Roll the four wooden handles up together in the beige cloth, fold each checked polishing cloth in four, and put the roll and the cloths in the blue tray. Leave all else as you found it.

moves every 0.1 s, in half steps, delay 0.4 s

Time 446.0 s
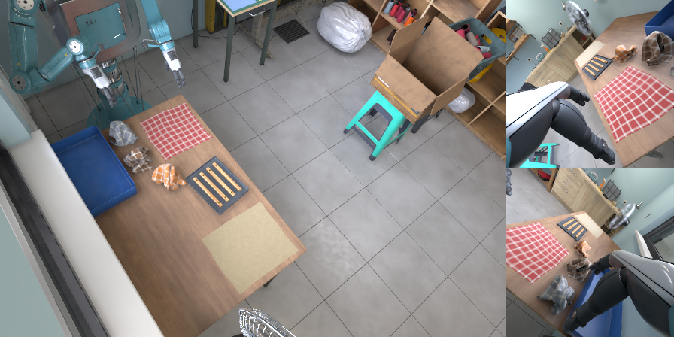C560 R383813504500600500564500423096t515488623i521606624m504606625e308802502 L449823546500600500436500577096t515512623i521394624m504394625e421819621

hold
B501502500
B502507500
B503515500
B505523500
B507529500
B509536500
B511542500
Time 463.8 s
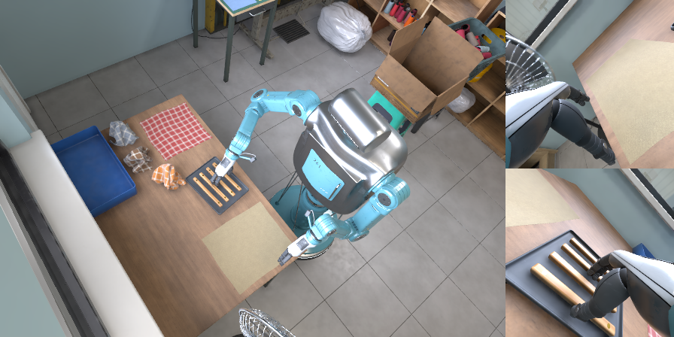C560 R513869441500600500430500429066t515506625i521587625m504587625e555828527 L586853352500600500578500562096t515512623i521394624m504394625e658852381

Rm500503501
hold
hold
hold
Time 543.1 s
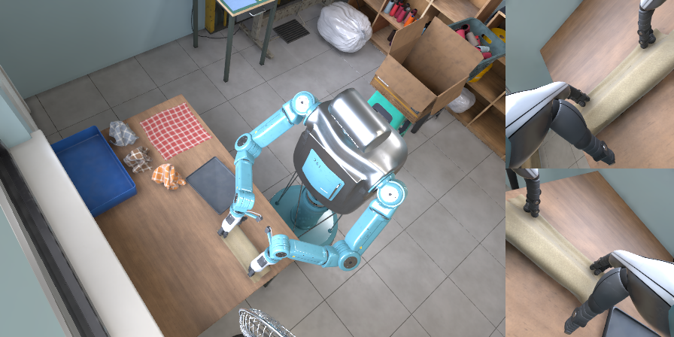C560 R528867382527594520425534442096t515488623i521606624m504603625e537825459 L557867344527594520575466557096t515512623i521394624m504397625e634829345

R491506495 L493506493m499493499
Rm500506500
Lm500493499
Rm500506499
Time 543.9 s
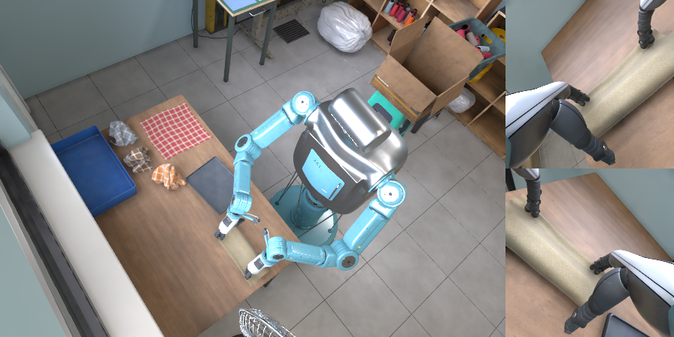C560 R525867380526594520425533442096t515488623i521606624m504606625e537823457 L554867342526594520575467557096t515512623i521394624m504394625e631828345

hold
hold
Rm501505500
Lm501495499
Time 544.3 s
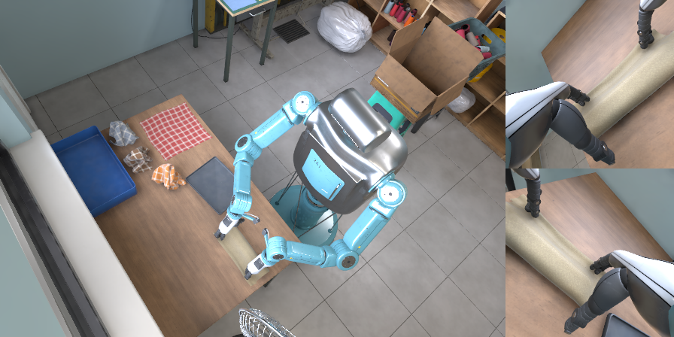C560 R525867380526594520425533442096t515488623i521606624m504607625e537823457 L554867342526594520575467557096t515512623i521394624m504394625e631828345

R500504500t500503501i500492501m500498500 L500504500501500498500
R500492500500500500500t500505501i500491501m500495500 L500492500500500500500
R500476500499500502500i500493501m500495500 L501476498499500502500m500496500
R497464501498502503500t500505500m500494500 L501464498497500505500m500501500
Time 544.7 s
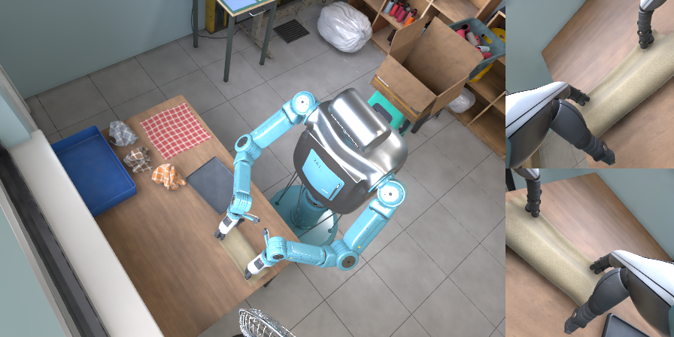C560 R525867380526594520425533442096t515488623i521606624m504607625e537823457 L554867342526594520575467557096t515512623i521394624m504393625e631828345

R500464500497500505500t500505500m500495500 L503464499497500505500m500504501
R501472498496500507500t500503500m500499500 L505470496496502507500m500505501
R504478493493500507500t500507501i500496500m500498500 L511474493495504509500
R511482486492500509500t500501500i500499500m500497500 L525476487494506510500
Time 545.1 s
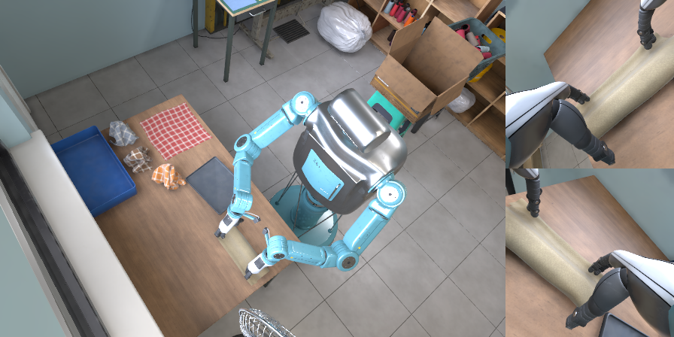C560 R525862380525595519424531442091t515493624i521597625m504602625e536823457 L554862342524595518576469558096t515512623i521394624m505389625e632827344

R518484478494500510500i500501500 L537478478491508511500
R524486473494500510500i500502500 L549480469491510511500
R527488467491500511500 L556482466493510512500
R528492466491500511500 L555484468493510512500
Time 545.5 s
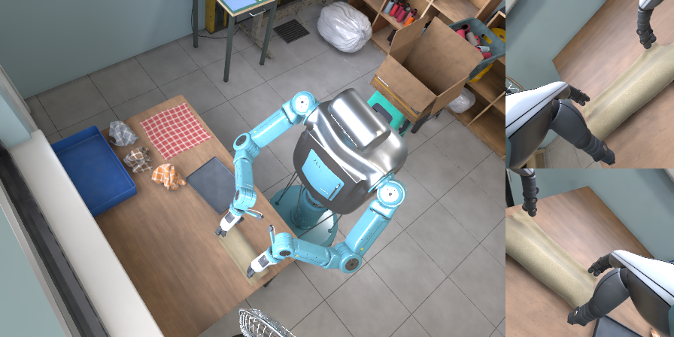C560 R526857378519597514423524441082t515499625i521594626m504598625e536822457 L557856340519597514579477557096t515512623i521394624m505394626e636827342

R526496469492500509500 L552488473493510512500
R522500472492500509500 L549490478492512514500
R520504472495500509500 L544490485493512515500
R519504474495500509500 L541492490493510515500
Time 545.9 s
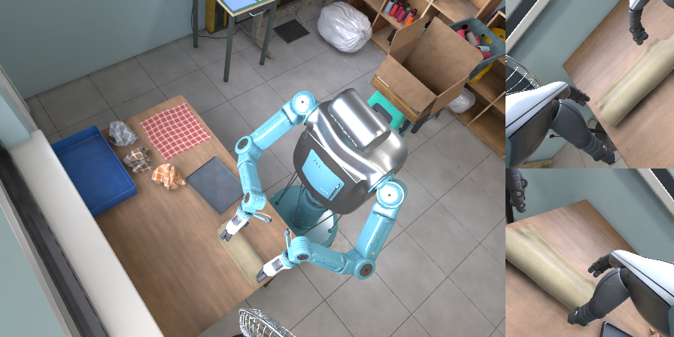C560 R531854371511599509421514440084t515498624i521596626m504596625e539822453 L568852333510599506584488552096t515512623i521394624m505394626e651828336

R517506476493500507500 L537494493494510513500
R515508479494500506500 L534494495494510510500
R513506482497500505500 L528496496495508509500
R509504489 L518498497
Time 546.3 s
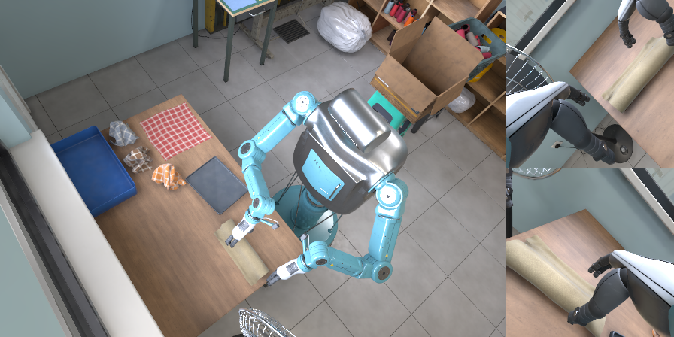C560 R535855365505600504420506440084t515498624i521596626m504596625e542823449 L577850329500600500589500545096t515512623i521394624m505394626e667828334

hold
hold
L499500502500500500500
L500500500
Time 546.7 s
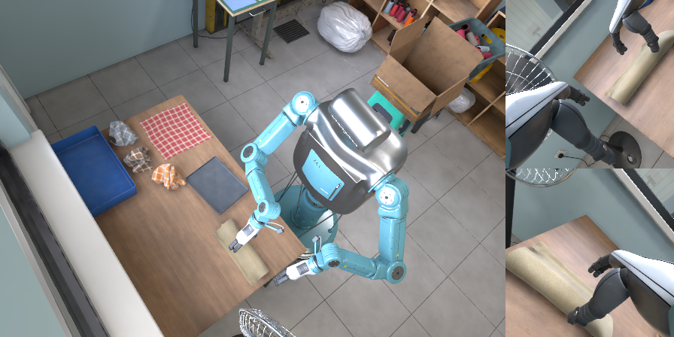C560 R538856361501600501420501440084t515498624i521596626m504596625e544824446 L583849328493600497591508540096t515512623i521394624m505394626e677826334

hold
hold
hold
hold
hold
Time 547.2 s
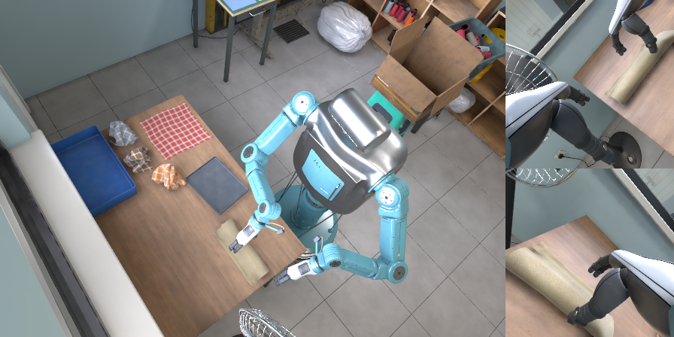C560 R538856361501600501420502440084t515498624i521596626m504596625e544824446 L583849328493600497591507540096t515512623i521394624m505394626e678826334

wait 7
R502508501t500504500i500496500m500496500
R503518502t500508501m500497500e497502508
R503524502499500502500t500503500i500499500
R502528504t500505500i500498500m500498500
R502532504497498501500t500498500i500499500m500499500
R502534504
R503532502
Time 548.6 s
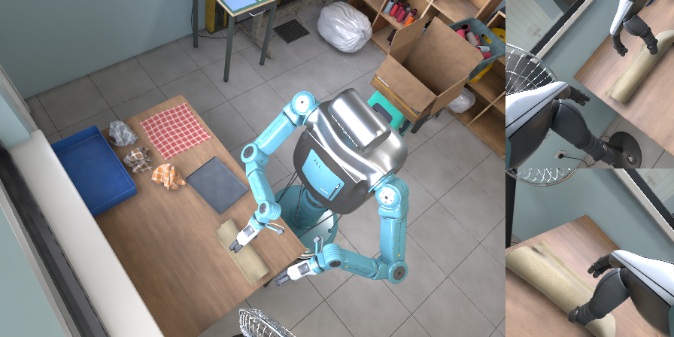C560 R538858362501600501420501440076t515503625i521593626m504594625e544824447 L583849328493600497591508540096t515512623i521394624m505394626e678826334

R503530499
R502526501
R500520500
R500512500
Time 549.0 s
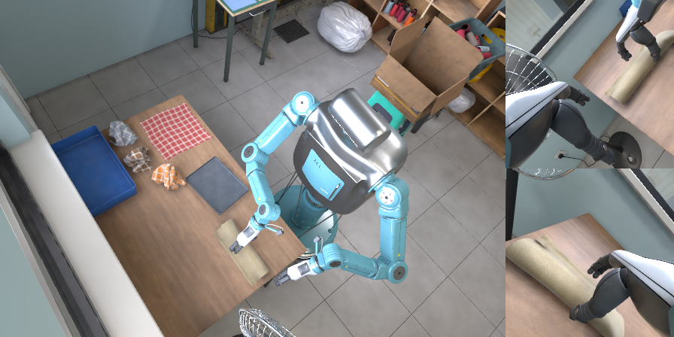C560 R539865362500600500421500439076t515501625i521592626m504593625e546827450 L583849328493600497591507540096t515512623i521394624m505394626e678826334

hold
hold
hold
Rm500499500
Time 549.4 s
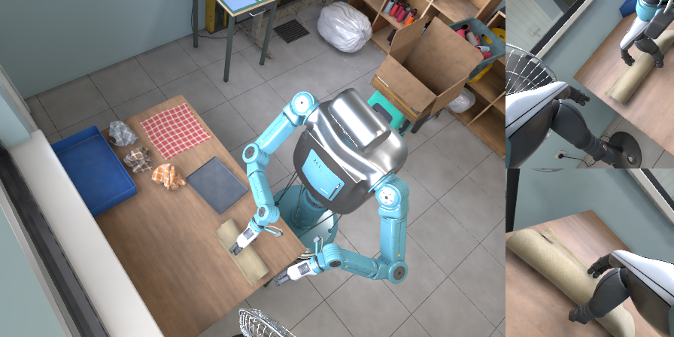C560 R539870362500600500421500439076t515501625i521592626m504593625e547829450 L583849328493600497591507540096t515512623i521394624m505394626e678826334

Rt500504500i500496500m500495500
hold
Rt500504500i500496500m500495500
Rt500504500i500495500m500495500
Rt500504500m500495500
Rt500504500i500495500m500495500
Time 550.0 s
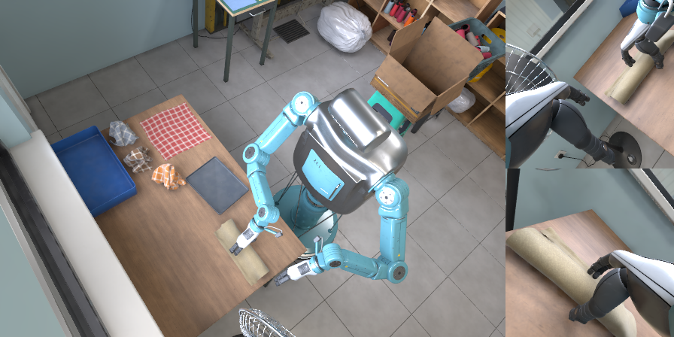C560 R539870362500600500421500439070t515504625i521589626m504589625e547829450 L583849328493600497591507540096t515512623i521394624m505394626e678826334

Rt500504500i500495500m500495500
Rt500504500i500495500m500495500
Rt500504500i500495500m500495500
Rt500504500i500495500m500495500
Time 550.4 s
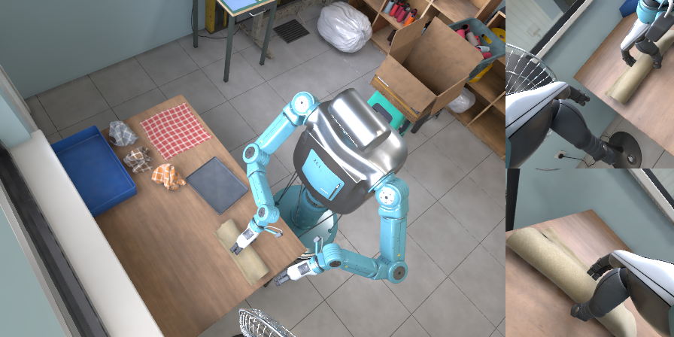C560 R539870362500600500421500439060t515508625i521584625m505583625e547829450 L583849328493600497591507540096t515512623i521394624m505394626e678826334

Rt500504500i500495500m500495500
Rt500504500i500495500m500495500
Rt500504500i500495500m499495500
Rt500505500i500494500m499495500
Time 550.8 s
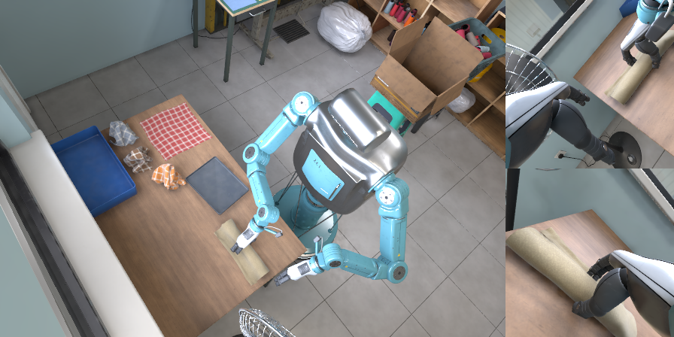C560 R539870362500600500421500439049t515513625i521578626m505577625e547829450 L583849328493600497591507540096t515512623i521394624m505394626e678826334

Rt500505500i500494500m500495500
Rt500505500i500494500m500495500
Rt500506500i500494500m500495500
Rt500506500i500494500m500495500
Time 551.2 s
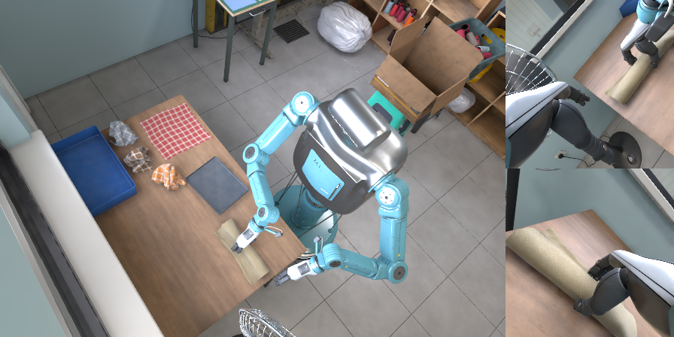C560 R539870362500600500421500439038t515517625i521571626m504571625e547829450 L583849328493600497591507540096t515512623i521394624m505394626e678826334

Rt500502500i500493500m500495500
Ri500492499m500494499
Rt500503499i500496499m500493499
Rm500493499
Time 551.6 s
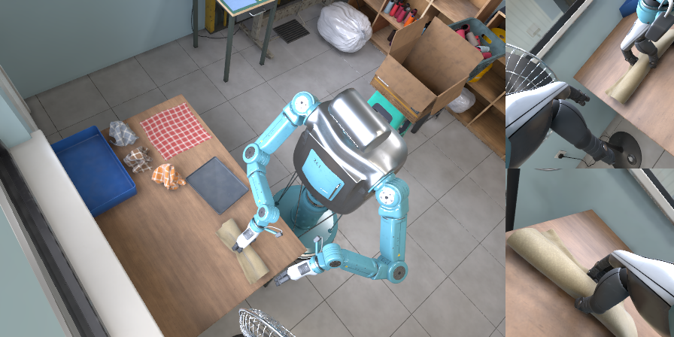C560 R539870362500600500421500439032t515519625i521566626m504566626e547829450 L583849328493600497591508540096t515512623i521394624m505394626e678826334

Rm500493499
Rt501514498i500492498m500496498
Rt502523496i499486496m501494497
Rt502531492i499482493m501491495
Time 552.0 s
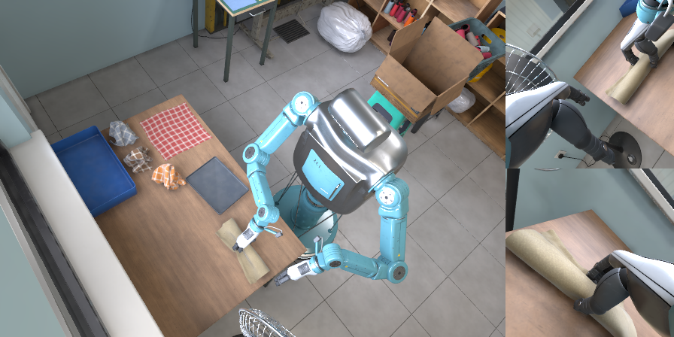C560 R539870362500600500421500439032t515516625i521563626m504563626e547829450 L583849328493600497591507540096t515512623i521394624m505394626e678826334

Rt502529493
hold
hold
Ri499483494
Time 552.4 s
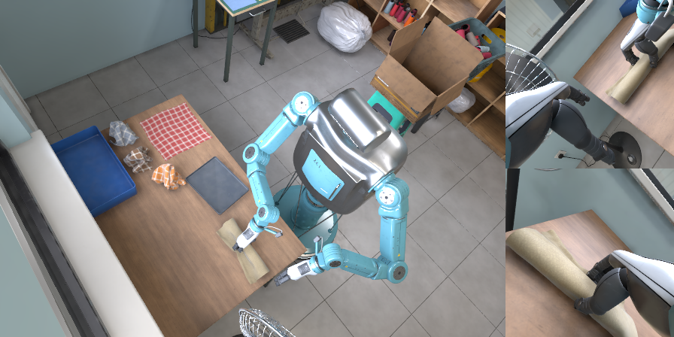C560 R539870362500600500421500439028t515519625i521562626m504562626e547829450 L583849328493600497591507540096t515512623i521394624m505394626e678826334

hold
Rt503528493
hold
hold
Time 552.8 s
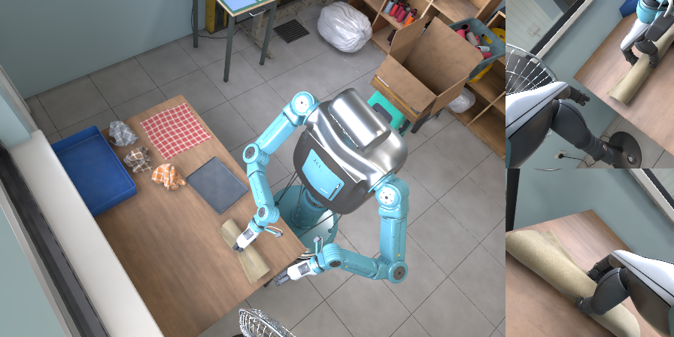C560 R539870362500600500421500439027t514519625i521561625m504562625e547829450 L583849328493600497591507540096t515512623i521394624m505394626e678826334

hold
hold
hold
hold
hold
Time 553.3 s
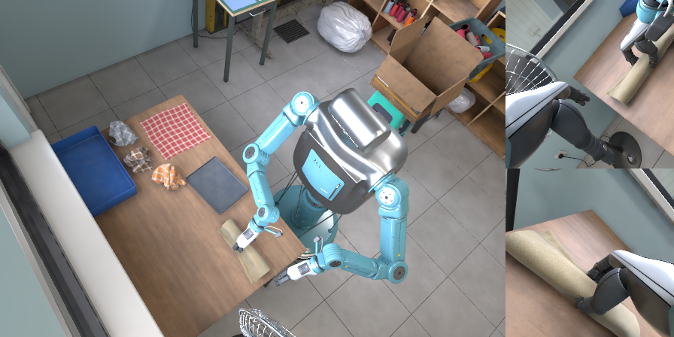C560 R539870362500600500421500439027t514519625i522561626m504562625e547829450 L583849328493600497591507540096t515512623i521394624m505394626e678826334

hold
hold
hold
hold
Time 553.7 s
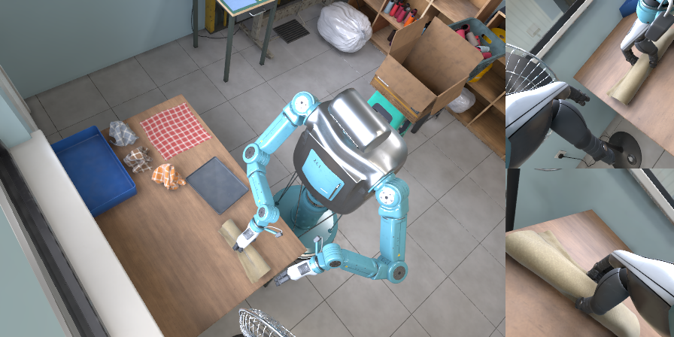C560 R539870362500600500421500439027t513519625i522561626m504562625e547829450 L583849328493600497591507540096t515512623i521394624m505394626e678826334

hold
hold
hold
hold
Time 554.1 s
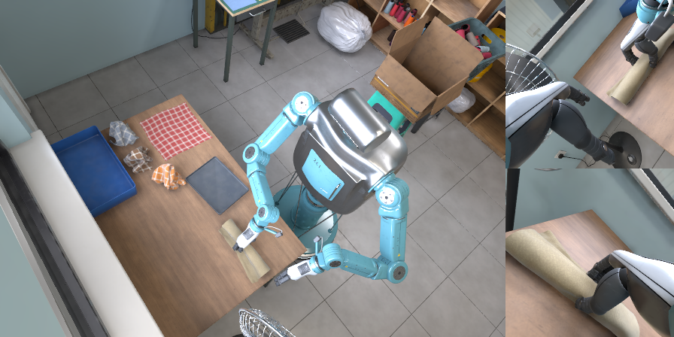C560 R539870362500600500421500439027t513519625i522560626m504562625e547829450 L583849328493600497591507540096t515512623i521394624m505394626e678826334

hold
hold
hold
hold
hold
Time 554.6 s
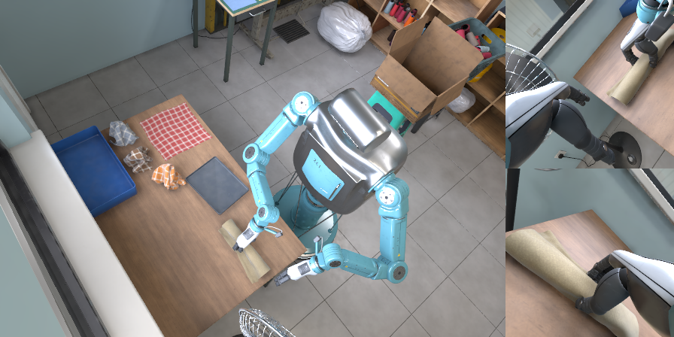C560 R539870362500600500421500439027t513519625i522560626m504562625e547829450 L583849328493600497591507540096t515512623i521394624m505394626e678826334

hold
hold
hold
hold
hold
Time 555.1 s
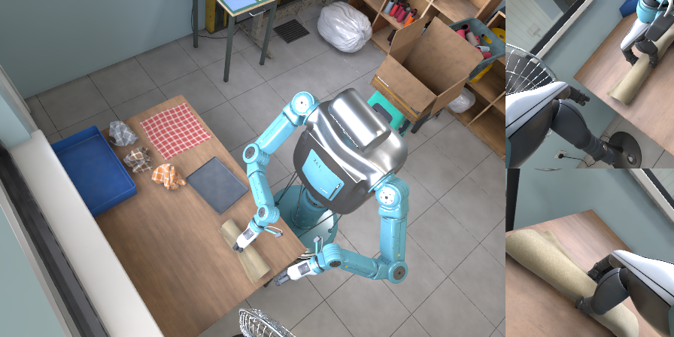C560 R539870362500600500421500439027t513519625i522560626m504562625e547829450 L583849328493600497591507540096t515512623i521394624m505394626e678826334

hold
hold
hold
hold
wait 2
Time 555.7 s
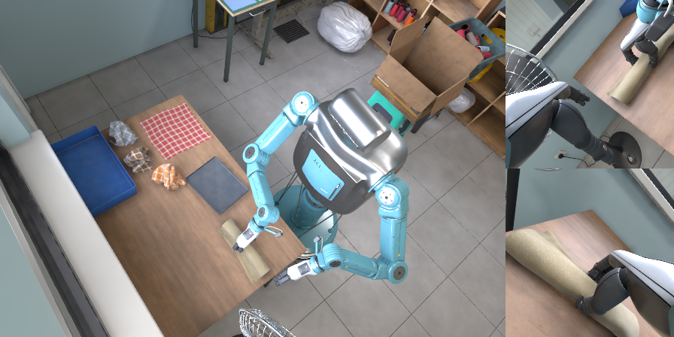C560 R539870362500600500421500439027t513519625i522560626m504562625e547829450 L583849328493600497591507540096t515512623i521394624m505394626e678826334

R502494501
R500486500502502501500
R500478500
R500474500
